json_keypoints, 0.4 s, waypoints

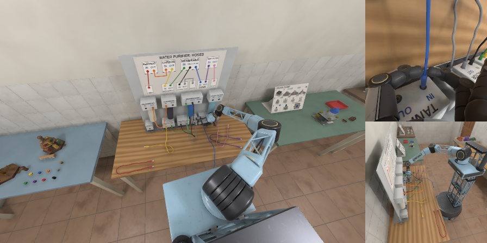R 743 -254 854, 15 55 -82, 2 83 55, 9, tips 0 -19 158, 30 125 157, 0 13 161, -30 126 156. Base. Head -16 50. Camera 14 182 1888, 62 -18 -77, -28 -96 0
{"arm": {"points": [725.0, -319.3, 952.7, 742.7, -265.8, 845.8, 743.4, -242.0, 861.7], "thumb": [0.0, -19.2, 158.1], "index": [30.3, 124.6, 157.1], "middle": [0.0, 12.7, 160.8], "ring": [-30.3, 125.6, 155.9]}, "base": [0.0, 0.0, 0.000], "head": [-0.279, 0.873]}

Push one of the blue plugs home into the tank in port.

{"arm": {"points": [725.7, -319.5, 953.3, 743.1, -270.3, 843.5, 743.9, -237.7, 865.3], "thumb": [0.0, -22.3, 158.2], "index": [30.3, 124.1, 158.0], "middle": [0.0, 20.4, 159.8], "ring": [-30.3, 125.0, 156.3]}, "base": [-0.2, 0.0, 0.000]}
